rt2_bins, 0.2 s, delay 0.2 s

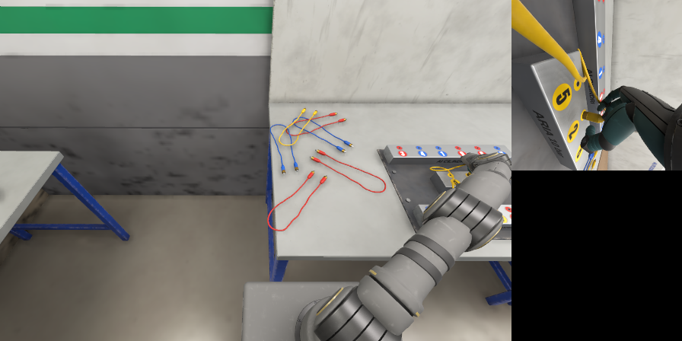R 503 -557 64, 1 -68 -74, 100 0 1, 19, tips 14 17 91, 14 61 91, 5 36 63. Base. Head 0 50. Camera 16 158 651, 64 0 -77, 0 -100 0

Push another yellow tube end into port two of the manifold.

0 128 137 146 128 128 128 196 128 128 128 128 128 128 129 128 127 128 128 128 128 128
